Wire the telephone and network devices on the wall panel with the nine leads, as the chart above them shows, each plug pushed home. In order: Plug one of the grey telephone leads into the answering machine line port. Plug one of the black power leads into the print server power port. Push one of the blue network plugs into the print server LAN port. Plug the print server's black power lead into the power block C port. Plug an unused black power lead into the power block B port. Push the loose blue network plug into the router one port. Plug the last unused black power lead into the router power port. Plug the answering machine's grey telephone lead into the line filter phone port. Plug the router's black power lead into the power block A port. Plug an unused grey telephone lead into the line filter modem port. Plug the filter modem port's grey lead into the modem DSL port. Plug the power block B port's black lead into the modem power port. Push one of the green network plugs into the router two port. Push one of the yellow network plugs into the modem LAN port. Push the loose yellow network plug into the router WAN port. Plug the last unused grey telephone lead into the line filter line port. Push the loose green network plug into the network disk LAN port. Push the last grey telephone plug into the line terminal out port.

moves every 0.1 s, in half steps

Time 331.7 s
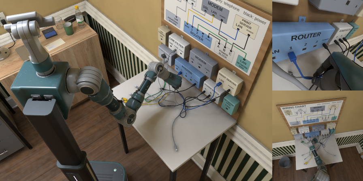C550 R540792506509597524594500467000t515539625i516552626m507544569r490541561l479540555e464771438

R497478492m500500497l500500498
R498466490m500500497r500500497l500501498
R498456486m500500497l500501498
R498444477m500500497r499501497l500501498
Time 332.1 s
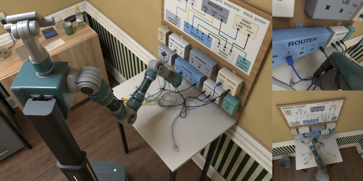C550 R540787505509597524594499467000t515539625i517552626m507544566r491541559l479540553e465770438

R497436465499498502500e522492486
R496438452499492502500m500501498l500501499
R494448442498484499500r500501499
R489464439496476498500
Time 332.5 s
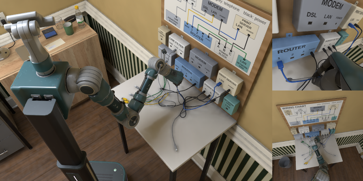C550 R540774495507597524596500472000t515539625i517552626m507545563r490541557l478541551e468769433

R483476441496468500500r500502499
R479488450496464500500
R475494455496462500500
R472500460496462500500e491492430
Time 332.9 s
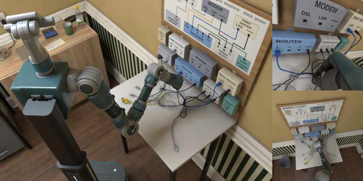C550 R536771485502598522600499497000t515539625i517552626m507545563r490543556l478541551e467769419

R472504465497462501500
R472508469497462501500
R472508471497462501500
R471510473500462500500
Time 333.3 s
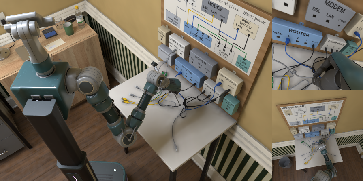C550 R530772478495598519597500524000t515539625i517552626m507545563r490543556l478541551e464767406

R471510473500462500500
R470512475499462502500
R471510477501466503500
R480508486502478501500
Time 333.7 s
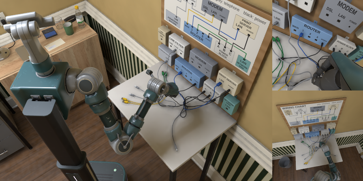C550 R524774473489598517587501549000t515539625i517552626m507545563r490543556l478541551e460764395

hold
R497500501
hold
hold
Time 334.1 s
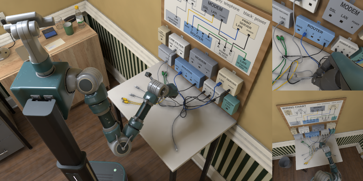C550 R523775472489598517585500552000t515539625i517552626m507545563r490543556l478541551e459764393

hold
R497500501
R498500504
hold
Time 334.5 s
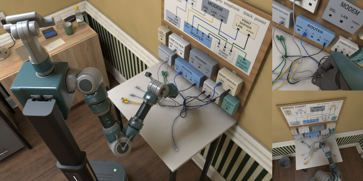C550 R523775472489598517585500552000t515539625i517552626m507545563r490543556l478541551e460764394

hold
hold
hold
hold
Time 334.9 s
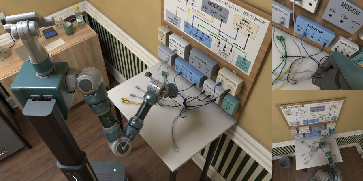C550 R523775472489598517585500552000t515539625i517552626m507545563r490543556l478541551e460764394

hold
R485506491499484502500
R471512482501470503500
R465516477504464502500
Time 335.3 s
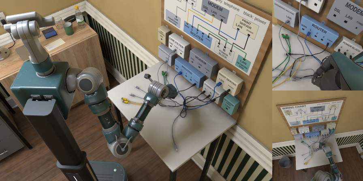C550 R520776470486598516579501561000t515539625i517552626m507545563r490543556l478541551e459762390

R462516478504462502500
R458520480504462502500
R454524480503464504500
R450534479503468504500
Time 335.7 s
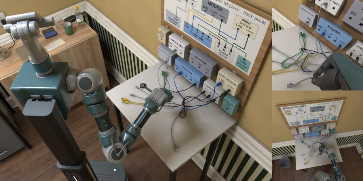C550 R512780466480597514560501580000t515538625i517552626m507545563r490543556l478541551e454758382

R456544477504474502500
R474560476504486502500
R498568481502494501500
R519570483
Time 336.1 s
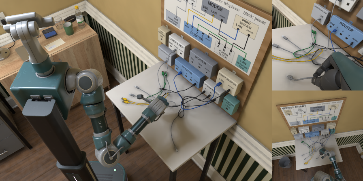C550 R507792461478597513550500587000t515538625i517552626m507545563r490543556l478541551e447757378

R531566486e516496499
R533554487e529486489
R528542487e526488492
R523530489
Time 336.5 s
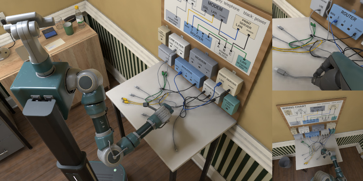C550 R513804457477596513550500587000t515538625i517552626m507545563r490543556l478541551e451755377

R517524492
R513520495
R512518497
R507510499t501511496i502489496m500500503r500499502l500500501
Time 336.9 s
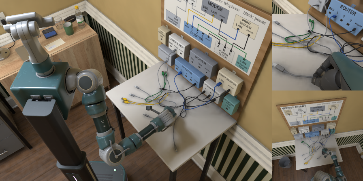C550 R517809456477597513550500587000t515538625i517552626m507545563r490543556l478541551e453756378

Rt500500498i500502499m500499506r500499504l500499503
Rt500493499i499510500m500497509r500497507l500499505
Rt499492499i498512499m500499508r500498508l500499504
Rt500492500i498512499m500500503
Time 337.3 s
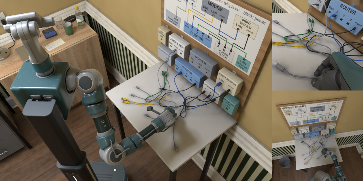C550 R517809456478597513550500587002t515533624i516559625m507542571r490540563l478540556e453756378

Rt500496500i499505500m500500502r500500502l500500502
Rt500499500m500500502r500500501
R499498502r500500501
R499488502l501500501
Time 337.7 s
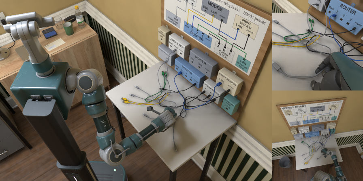C550 R517809456478597513550500587009t515530624i515564625m507543574r490540566l478540557e453756378

R497474501t500499500i500501500
R497460501
R497454501l500499501
R499468502
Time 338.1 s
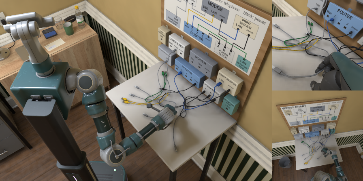C550 R517803456478597513550500587010t515529624i515565625m507543574r490540566l479540558e454754376

R499486502
R499498502l500500501
hold
hold
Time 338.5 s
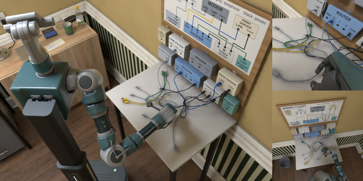C550 R517800456478597513550500587011t515529624i515565625m507543574r490540566l478539559e454753376

hold
hold
hold
hold
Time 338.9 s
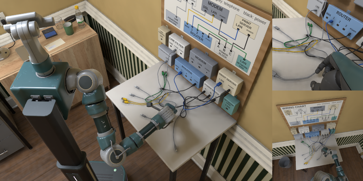C550 R517800456478597513550500587010t515529624i515565625m507543574r490540566l478539560e454753376

hold
hold
R496480494
R491460487t501504499i501496499m500500499r500500499
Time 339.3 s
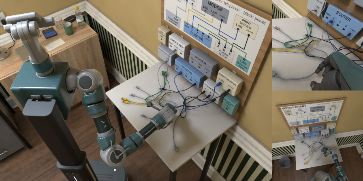C550 R517800456478597513550500587010t515529624i515565625m507543574r490540566l478539560e454753375

R474450485503502508500t500501500i500499500m499500500r500501500
R459454489509504518500t500503499i500496499m500500499r500500499
R447470499515508525500t501507498i501493498m500500497r500500498l501500498
R444492511519508529500t501512497i502487496r500500497
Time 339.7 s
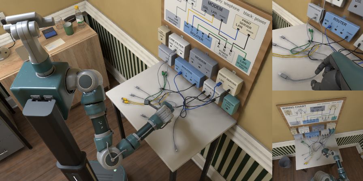C550 R510790453469593520553500585005t515532623i516561624m506543573r490540565l478539559e450750372

R443512517520508532500m500500497r500500497l501500497
R449526518520508532500t499493502i498507502m500500503r500500502l500500502
R459540516519508529500t499490503m500500502r500500502l500500502
R468550516518506524500i498510503
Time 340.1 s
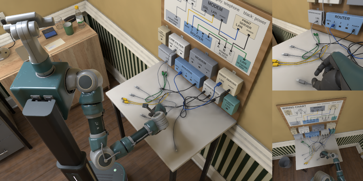C550 R499794457451580535558500582003t515533623i516560624m507543573r490540565l479539559e442755374

R478550514510504516500m500500501r500500501
R485542513
R489526508
R494510504500500500500
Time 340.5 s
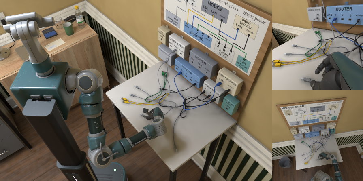C550 R495802459446574539559500581008t515530624i515563625m507543574r490540566l479540559e439758378

hold
hold
R484496501
R466496502500496500500
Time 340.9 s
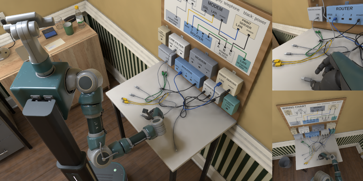C550 R495803459446574540559500581009t515530624i515564625m507543574r490540566l479540559e438758378

R457500502
R461506504500496500500
R476514504
R488520501498498499500
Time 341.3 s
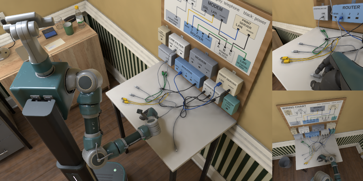C550 R487804459445574538557500582009t515530624i515564625m507543574r490540566l479540559e433757377

R497520501
R499514502e499508511
R499508502
hold
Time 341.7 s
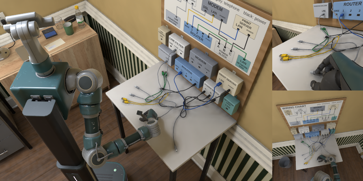C550 R487807459445574538557500582009t515530624i515564625m507543574r490540566l479540559e432758379

R502500505
R506500511
R508500515e519502502
R508500517e524498496
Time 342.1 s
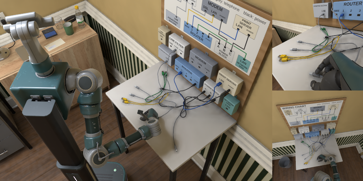C550 R488807461445575538556500583009t515530624i515564625m507543574r490540566l479540559e434759379

R507498514e526494492
R507498514e526494492
R508496515e527494495
R508496517e526494497
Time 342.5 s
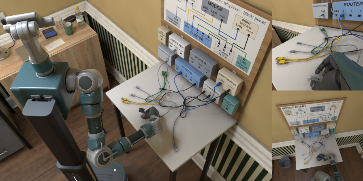C550 R490807464445575537556500583009t515530624i515564625m507543574r490540566l479540559e439757377

Re517496497
hold
hold
hold
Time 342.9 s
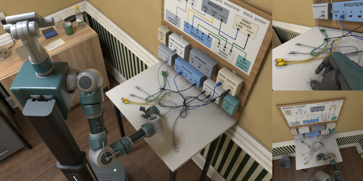C550 R490806465445575537557500582009t515530624i515564625m507543574r490540566l479540559e441757377

R499496502
R498494504
R503498512e515498501
R507504519502500501500e525498503
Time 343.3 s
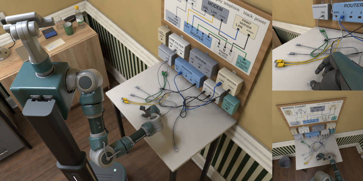C550 R491806466445575538557500582009t515530624i515564625m507543574r490540566l479540559e442757377

R506510516e526498501
R503512508e520494496
Re515492492
R496506500
